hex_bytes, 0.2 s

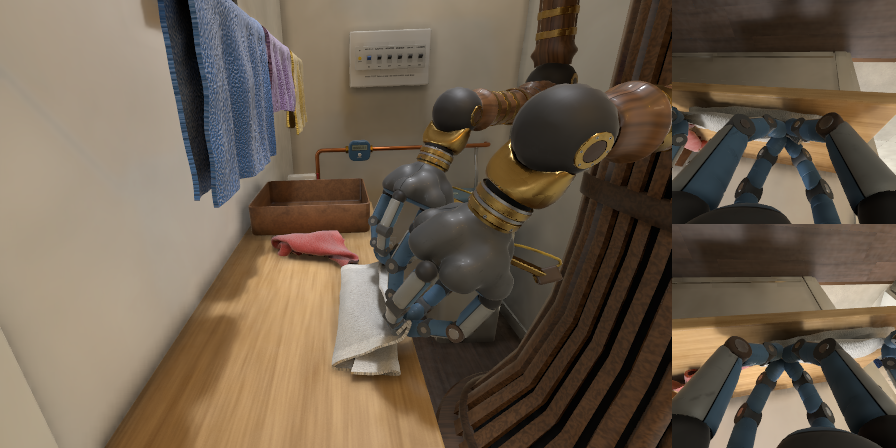R 87 289 560, -43 88 -20, -58 -44 -68, 5, tips 0 -14 176, 9 -1 173, 0 11 174, -12 2 175. L 84 288 381, -43 88 22, 56 45 -70, 3, tips 0 14 177, 10 2 174, -1 -9 174, -14 -3 177. Base. Camera 1202, -1 36 93, 100 3 0

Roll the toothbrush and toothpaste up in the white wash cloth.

81F7E27FC7F37D07FBFFF80080080080080080080080080080080080082B8217FA7FC7D0809FFF800800800800800800800800800800800800800800800
